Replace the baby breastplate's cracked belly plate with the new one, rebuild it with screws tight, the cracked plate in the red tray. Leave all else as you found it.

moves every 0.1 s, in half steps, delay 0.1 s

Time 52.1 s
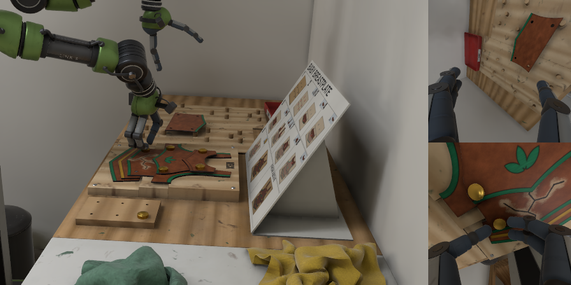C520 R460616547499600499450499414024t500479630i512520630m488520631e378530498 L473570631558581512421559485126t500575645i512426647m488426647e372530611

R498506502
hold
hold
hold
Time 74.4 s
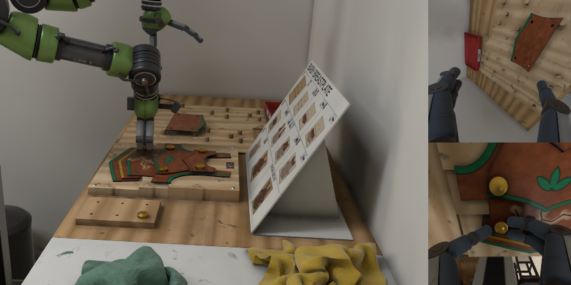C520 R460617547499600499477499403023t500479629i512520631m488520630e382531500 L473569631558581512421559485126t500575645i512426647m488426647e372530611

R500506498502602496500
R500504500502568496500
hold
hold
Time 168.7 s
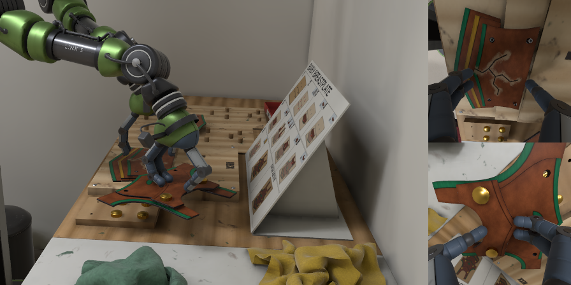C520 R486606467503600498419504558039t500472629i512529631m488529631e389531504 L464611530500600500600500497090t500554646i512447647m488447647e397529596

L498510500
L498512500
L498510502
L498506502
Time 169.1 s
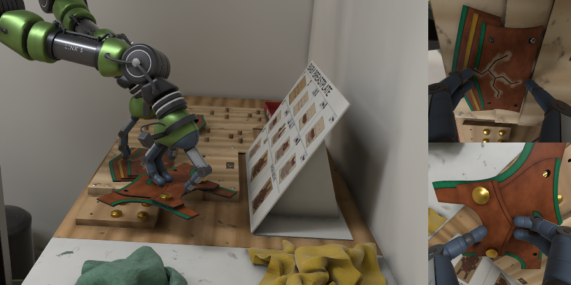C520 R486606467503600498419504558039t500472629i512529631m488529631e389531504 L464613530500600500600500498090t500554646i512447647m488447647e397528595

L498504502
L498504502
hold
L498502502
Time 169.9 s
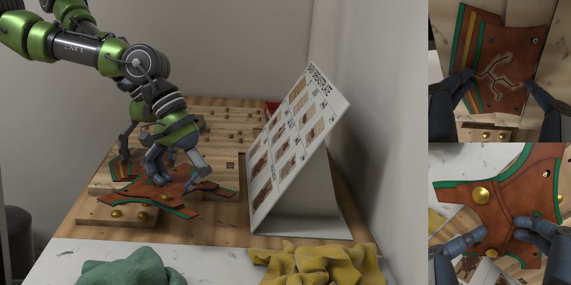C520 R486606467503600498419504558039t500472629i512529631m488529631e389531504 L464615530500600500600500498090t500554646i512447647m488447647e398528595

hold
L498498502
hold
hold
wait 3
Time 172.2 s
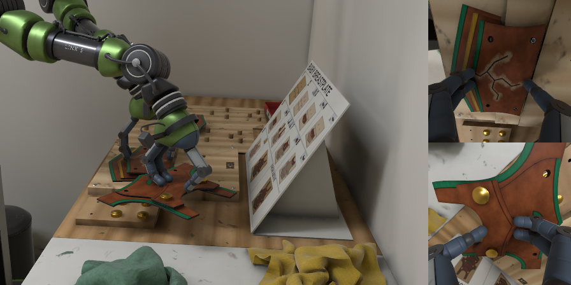C520 R486606467503600498419504558039t500472629i512529631m488529631e389531504 L464611530500600500600500497084t500551645i512450646m488450646e397529596

L503430520500478500500
L509436544500450500500
L516458575500414500500
L524482601500384500500
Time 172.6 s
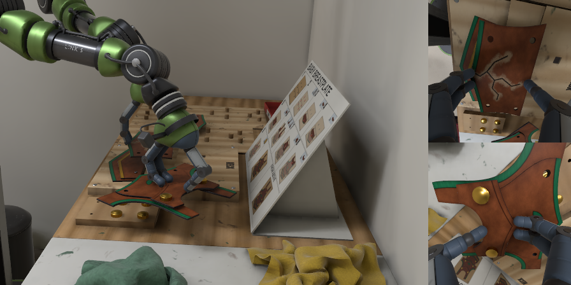C520 R486606467503600498419504558039t500472629i512529631m488529631e389531504 L465602534500600499599500514084t500551645i512450646m488449646e395529599

L529496615502366500500
L531500618502360500500
L531500620502360500500
L531500620502360500500
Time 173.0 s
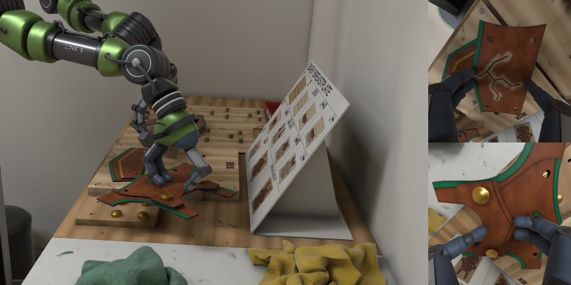C520 R486606467503600498419504558039t500472629i512529631m488529631e389531504 L470600552500600499563501578084t500551645i512450646m488449646e399529599

L531502622502360500500
L531500620500360498500
L533498620494360494500
L535494620487360485500
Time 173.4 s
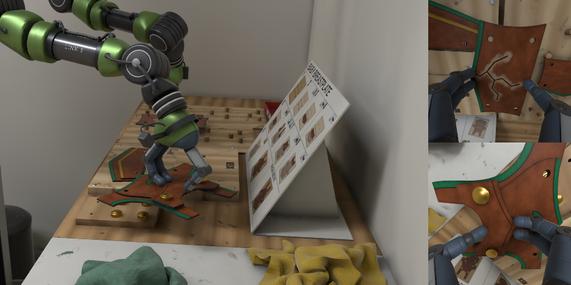C520 R486606467503600498419504558039t500472629i512529631m488529631e389531504 L477601574502600498477502597084t500551645i512450646m488449646e406528601

L539490618481360475500
L541486616478360471500
L547482613478362473500
L555478611479362481500
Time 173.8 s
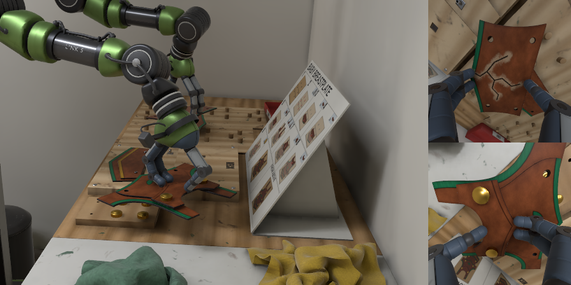C520 R486606467503600498419504558039t500472629i512529631m488529631e389531504 L483599591518598494421518558084t500551645i512450646m488449646e405529608

L562474609479364489500
L570470606480364501500
L576466606481364511500
L578462606479362525500
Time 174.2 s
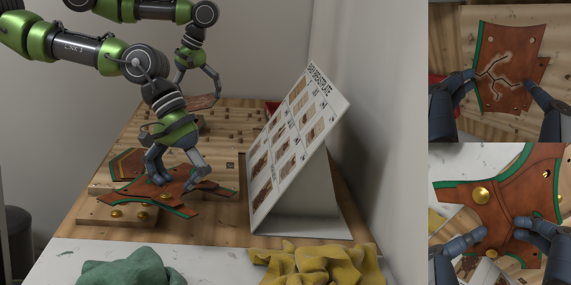C520 R486606467503600498419504558039t500472629i512529631m488529631e389531504 L494595609525597501405525483084t500551645i512450646m488449646e413526614

L580462606480360541500
L582458605480360541500
L584452601486362527500
L586444595493362510500
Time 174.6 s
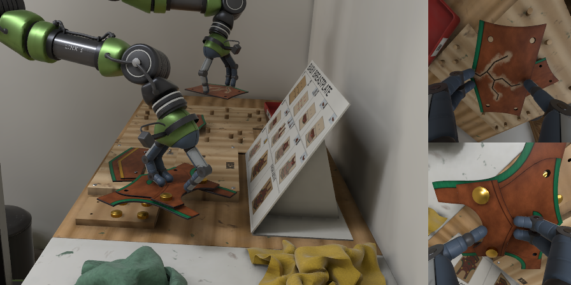C520 R486606467503600497419504558039t500472629i512529631m488529631e389531504 L510588628501600501454501411084t500551645i512450646m488449646e435515625

L589434585498360502500
L596420575500362500500
L606406562500366498500
L613398550500372498500
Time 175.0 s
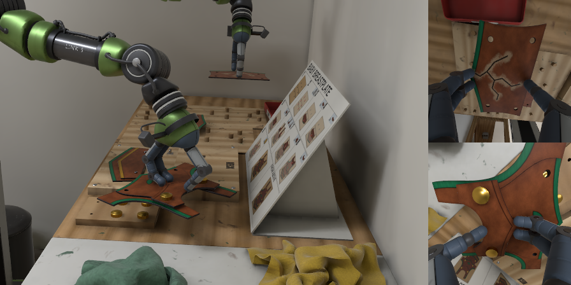C520 R486606467503600497419504558039t500472629i512529631m488529631e389531504 L524579641498600500522501402084t500551645i512450646m488449646e440510632

L616392539500376496500
L618388531502382498500
L618386527502384498500
L612390526502390498500
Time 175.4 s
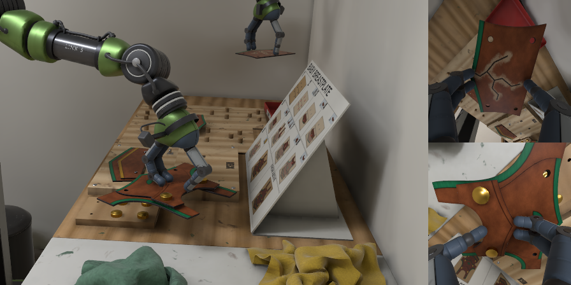C520 R486606467503600497419504558039t500472629i512529631m488529631e389531504 L546559648498600499585501447084t500551645i512450646m488449646e449502633

L602398524502398496500
L583414519502416496500
L563434514502438498500
L541458508502460498500
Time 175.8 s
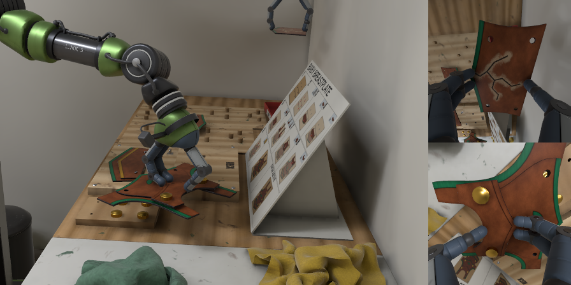C520 R486606467503600497419504558039t500472629i512529631m488529631e389531504 L560545652500600499600500493084t500551645i512450646m488449646e460489632

L518476503
hold
L498496500502498500500
hold
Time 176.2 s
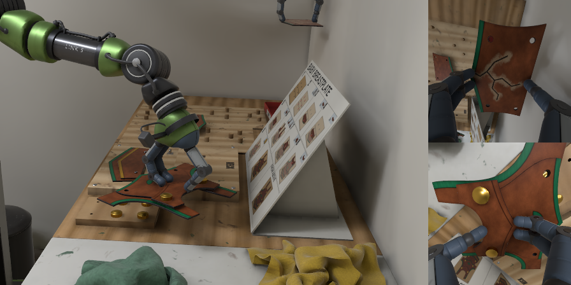C520 R486606467503600497419504558039t500472629i512529631m488529631e389531504 L565542653500600500600500506084t500551645i512450646m488449646e462486632

L496498498
hold
hold
hold
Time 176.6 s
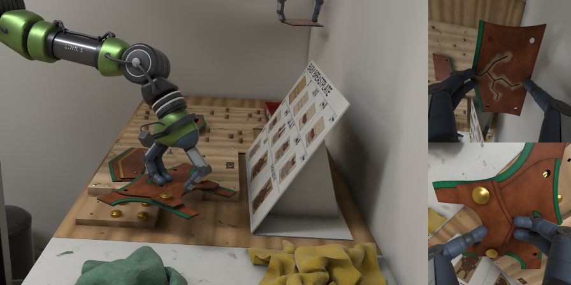C520 R486606467503600497419504558039t500472629i512529631m488529631e389531504 L565542653500600500600500506084t500551645i512450646m488449646e462486632

L496500500
R498496500 L496502500
Re502510500 L496506500e504502502
L496510500e504508502
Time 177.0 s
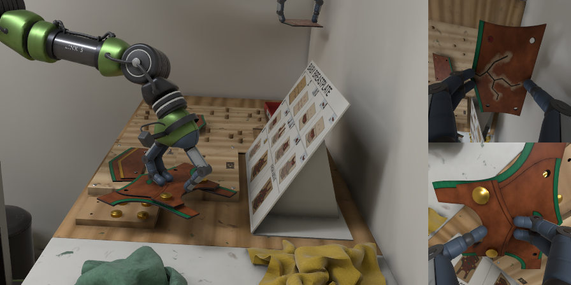C520 R486606467503600497419504558039t500472629i512529631m488529631e389531504 L565543653500600500600500506084t500551645i512450646m488449646e462486632

Re500520500 L496514500e504514502
Re500522500 L498518498e504516502
Re498526500 L498522498e504518502
Re498530500 L496526498e504524500
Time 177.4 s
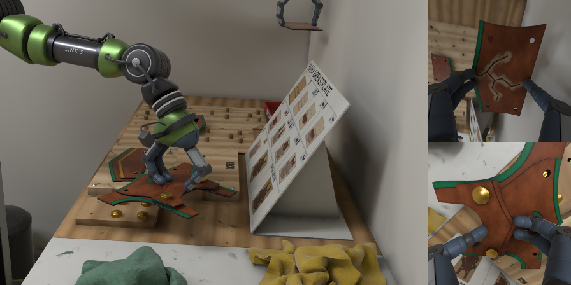C520 R486606467503600497419504558039t500472629i512529631m488529631e388535504 L565546653500600500600500506084t500551645i512450646m488449646e462490632

Re498534500 L496530500e504528502
Re498538500 L496534500e504532502
Re500540500 L496538500e504534502
R498496500e500544500 L496540500e504536502
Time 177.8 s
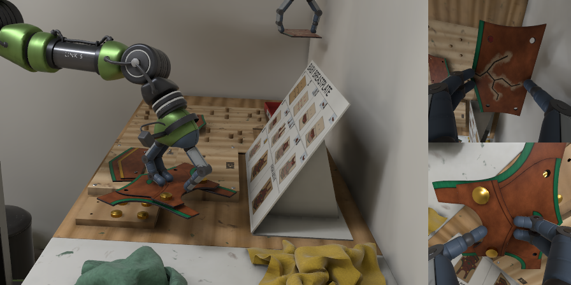C520 R486606467503600497419504558039t500472629i512529631m488529631e387541504 L565552653500600500600500506084t500551645i512450646m488449646e462496632

Re500546500 L496542500e504540502
Re502550500 L496546498e504544502
Re504552500 L498548498e504546500
Re504554498 L498550498e504548500
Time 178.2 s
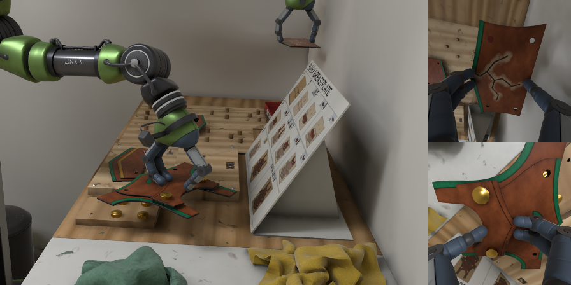C520 R486606467503600497419504558039t500472629i512529631m488529631e387549504 L564560653500600500600500506084t500551645i512450646m488449646e462504632

Re506556498 L498552500e504548502
Re508556498 L496554500e504550502
Rm500491496e510556497 L496556500e502550502
Re510554497 L496556500e502550502
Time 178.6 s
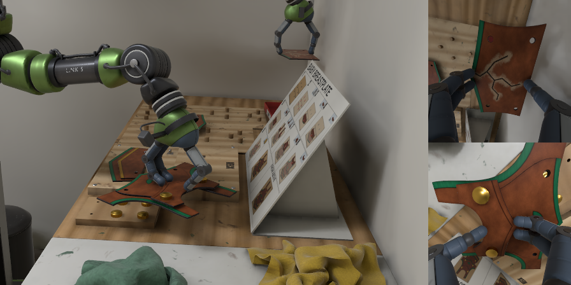C520 R486606467503600497419504558039t500472629i512529631m488529631e387558504 L565570653500600500600500506084t500551645i512450646m488449646e462513632

Re512554497 L496558500e504548502
Re514554495 L496558498e504548502
Re514554495 L496558498e504548500
Re516554495 L498554498e504548500
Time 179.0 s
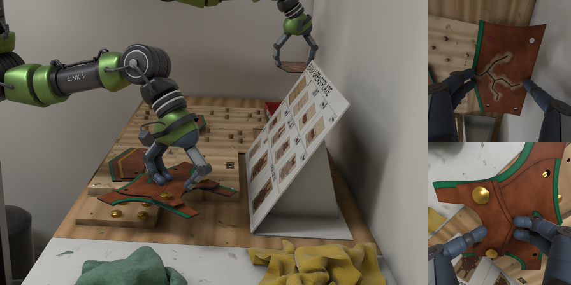C520 R486606467503600497419504558039t500472629i512529631m488528631e388567504 L564579653500600500600500506084t500551645i512450646m488449646e462522632

Re518554495 L498554500e504548502
Re520554495 L498552500e504548502
Re522554493 L496552500e502548502
Re522554493 L496548500e502548502
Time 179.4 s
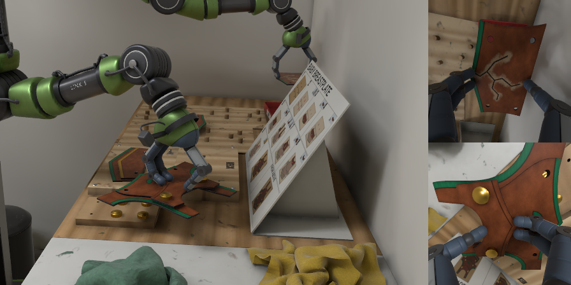C520 R486606467503600497419504558039t500472629i512529631m488528631e391576503 L565589653500600500600500506084t500551645i512450646m488449646e462531632

Re524554493 L496548500e502548500
Re526554492 L496548500e504548500
Re526554492 L496548498e504548500
Re528552492 L498546498e504548500
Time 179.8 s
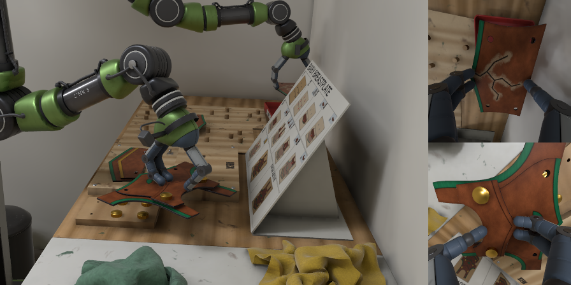C520 R486606467503600497419504558039t500472629i512529631m488528631e394585502 L564597653500600500600500506084t500551645i512450646m488449646e462540632

Re529552490 L498542498e504548500
Re529550490 L498540500e504546502
Re528542492 L496536500e502540502
Re524536493 L496532500e502532502
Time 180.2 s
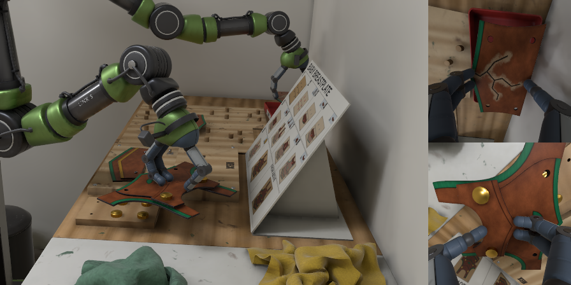C520 R486606467503600497419504558039t500472629i512529631m488528631e398594501 L565605653500600500600500506084t500551645i512450646m488449646e462549632

Re522528493 L496528500e502526502
R498500500e518526495 L496526500e504522502
Re516522495 L498522500e504518502
L498518498e504514500
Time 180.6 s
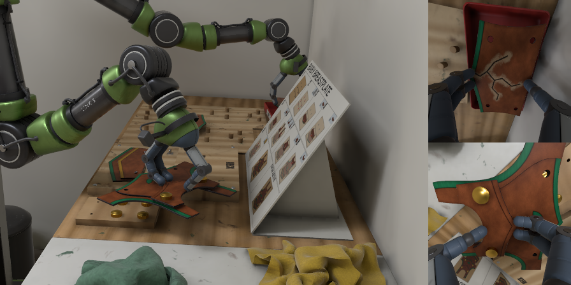C520 R486606467503600497419504558039t500472629i512529631m488528631e401598500 L564610653500600500600500506084t500551645i512450646m488449646e462554632

L498512498e504510500
L496508498
L496504500
hold
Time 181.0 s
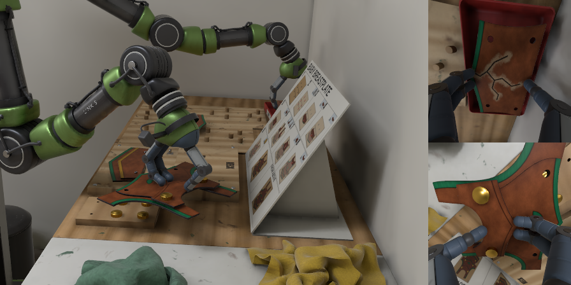C520 R486606467503600497419504558039t500472629i512529631m488528631e402600500 L564611652500600500600500506084t500551645i512450646m488449646e462556632

hold
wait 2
L498504500
L498508500
L498512500
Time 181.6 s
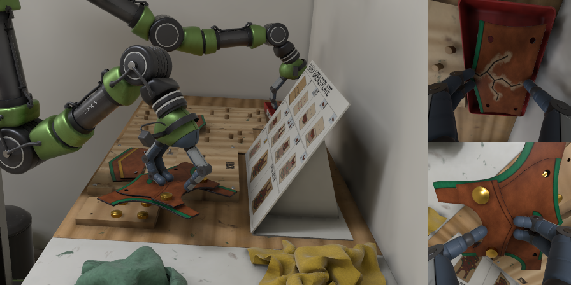C520 R486606467503600497419504558039t500472629i512529631m488528631e402600500 L565612653500600500600500506084t500551645i512450646m488449646e462555632

L496512498
L496512498
L498512500
L498514500
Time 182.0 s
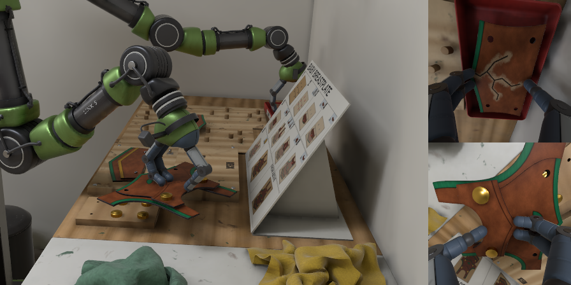C520 R486606467503600497419504558039t500472629i512529631m488528631e402600500 L565615653500600500600500506084t500551645i512450646m488449646e462555632

L498512500
L496514500
L498512500
L496512500
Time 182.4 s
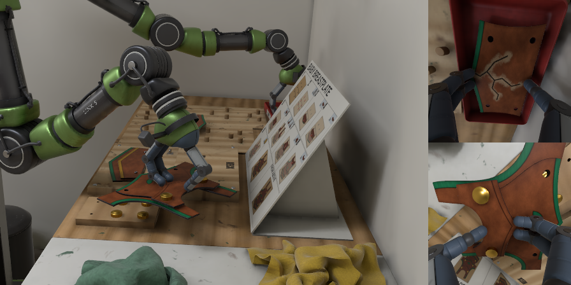C520 R486606467503600497419504558039t500472629i512529631m488528631e402600500 L565617653500600500600500506084t500551645i512450646m488449646e463555632

L496512500
L496508500
L496508500
hold
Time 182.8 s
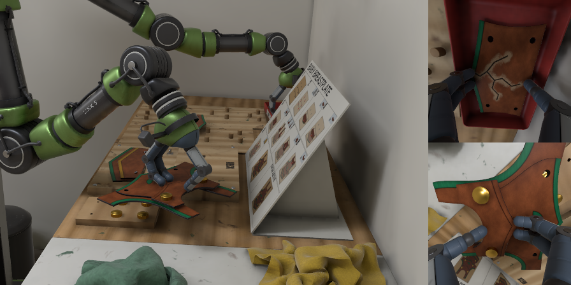C520 R486606467503600497419504558039t500472629i512529631m488528631e402600500 L565619653500600500600500506084t500551645i512450646m488449646e463555632

L498504498
L498504498
L496504498
L496506500
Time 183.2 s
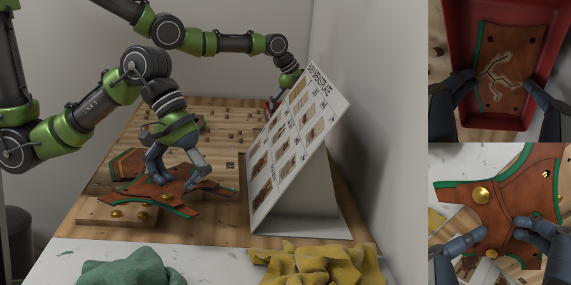C520 R486606467503600497419504558039t500472629i512529631m488528631e402600500 L565620653500600500600500506084t500551645i512450646m488450646e463554632

hold
L496498500
hold
hold
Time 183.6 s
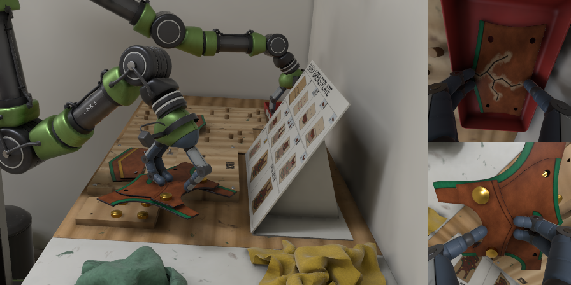C520 R486606467503600497419504558039t500472629i512529631m488528631e402600500 L565620653499600500600501506084t500551645i512450646m488449646e463553632

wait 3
Lt500490500i500508500m500508500
Lt500498500i500502500m500502500
Lt500501500i500499500m500499500
Lt500503500i500497500m500497500
Lt500503500
Li500497500m500497500
Li500497500
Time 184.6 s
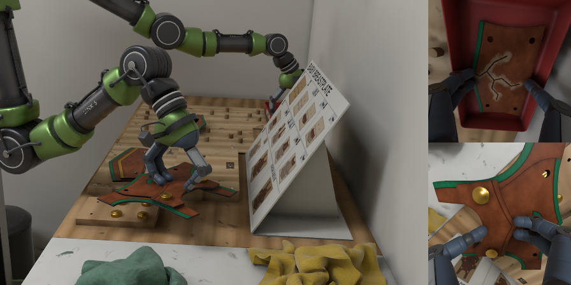C520 R486606467503600497419504558039t500472629i512529631m488528631e402600500 L565620653500600500600500506089t500554645i512448647m488448647e463554632

Lm500498500
Li500497500m500498500
Lm500498500
hold
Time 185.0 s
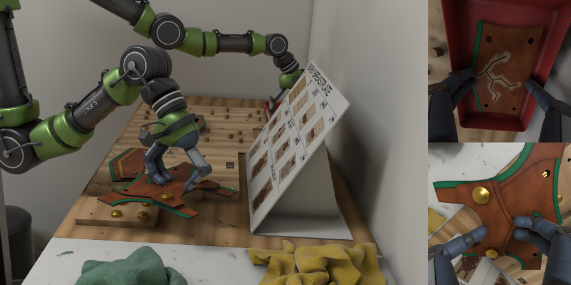C520 R486606467503600497419504558039t500472629i512529631m488528631e402600500 L565620653500600500600500506090t500554645i512447647m488446647e463554632

hold
Li500498499
R498498500 L496496500
L496492500i500498499
Re496490502 L496488500e502488500
Re492484502 L496484498m500501500e502478500
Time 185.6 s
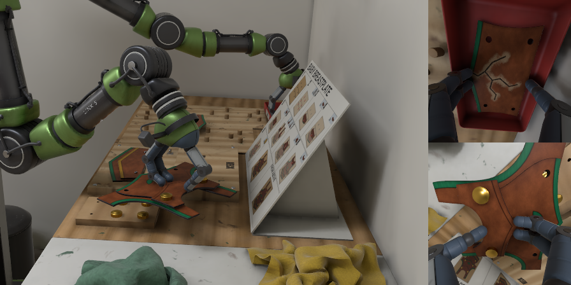C520 R486606467503600497419504558039t500472629i512529631m488528631e402600500 L565620653500600500600500506091t500554645i512446646m488445647e463554632

Re490478503 L496478498i500499500e504472500
Re488478505 L496476498i500501501e504470502
R498500500e488476505 L498470500i500502501e504466502
Re486472505 L498466500e504462502
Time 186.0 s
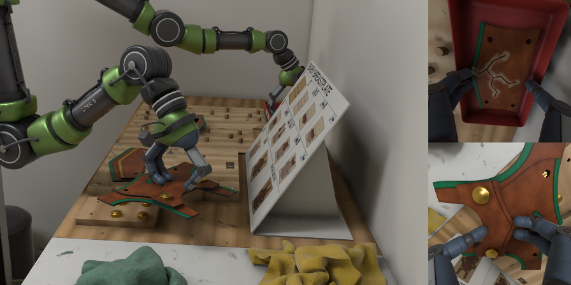C520 R486606467503600497419504558039t500472629i512529631m488528631e400596500 L564616653500600500600500506092t500554645i512445646m488446647e463550632

Re484468505 L498462500e504458502
Re482464505 L496460500e504456502
Re482460505 L496458500e504452502
Re482456505 L496454500e504448502
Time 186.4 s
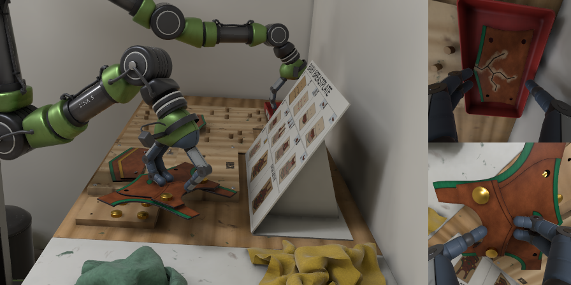C520 R486606467503600497419504558039t500472629i512529631m488528631e396590501 L565610653500600500600500506091t500554645i512446647m488446647e463544632

Re480454505 L496452498e504446502
Re480450505 L496448498e504444500
Re482448505 L496446498e504442500
Re482446505 L496444500e504440502
